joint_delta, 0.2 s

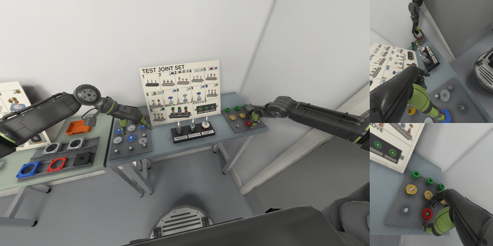R joints 77 80 -92 104 53 -51 55, 485 -443 836, 0 -1 -100, 96 -27 0, 48, tips 15 16 125, 24 78 126, 6 78 126, -10 40 66, -22 39 59. L joints 81 48 -82 95 109 -64 -45, 476 134 900, 0 0 -100, -7 100 0, 71, tips 16 12 123, 16 -105 124, 6 -43 76, -10 -40 66, -21 -39 60. Torso joints 366. Base. Head -10 48. Camera 100 -15 1333, 66 -12 -75, -17 -98 0

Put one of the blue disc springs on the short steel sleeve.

R500500500500500500500501t500500500i500501500m500500500r500500500l500500500 L493500499498497505496490t499486501i499510501m500500499r500500500l499500500 B500500500
